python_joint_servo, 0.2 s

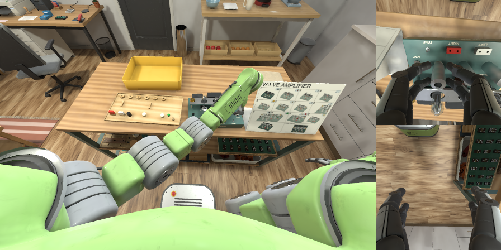R joints 71 -13 74 56 112 157 39, 217 -594 868, 0 0 -100, 100 3 0, 126, tips 18 -74 147, 18 74 147, -18 74 147, -18 -74 147. L joints -44 59 -2 50 130 125 91, 560 -229 896, 17 -1 -99, -4 100 -1, 28, tips 18 22 147, 18 -22 147, -18 -22 146, -18 23 146. Torso joints 647. Base. Camera 101 -1 1478, 52 2 -86, 4 -100 0
right.servo_j([1.240, -0.222, 1.283, 0.971, 1.954, 2.744, 0.683])
right.gripper.move(0.126)
right.move_thumb(0.018, -0.074, 0.147)
right.move_index(0.018, 0.074, 0.147)
right.move_middle(-0.018, 0.074, 0.147)
right.move_ring(-0.018, -0.074, 0.147)
left.servo_j([-0.769, 1.030, -0.026, 0.880, 2.261, 2.186, 1.591])
left.gripper.move(0.028)
left.move_thumb(0.018, 0.022, 0.147)
left.move_index(0.018, -0.022, 0.147)
left.move_middle(-0.018, -0.022, 0.146)
left.move_ring(-0.018, 0.023, 0.146)
torso.move(0.647)
base.move(0.000, 0.000, 0.000)

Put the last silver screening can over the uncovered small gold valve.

left.servo_j([-0.770, 1.029, -0.034, 0.876, 2.274, 2.165, 1.605])
left.move_index(0.018, -0.022, 0.146)
left.move_middle(-0.018, -0.015, 0.144)
left.move_ring(-0.018, 0.015, 0.144)
